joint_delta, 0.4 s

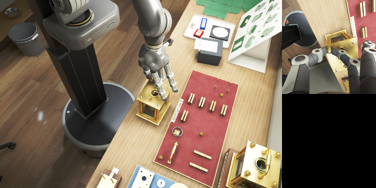R joints -4 17 2 131 -10 37 4, 452 40 167, 0 0 -100, 99 -13 0, 10, tips 0 -18 176, 30 103 174, 0 15 178, -30 103 174. Torso joints 872. Base. Camera 799 -410 885, -38 41 -83, 75 66 -1

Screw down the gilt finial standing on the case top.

R522500524499488502408509t500495500i500498501m500505500r500498501 B500500500
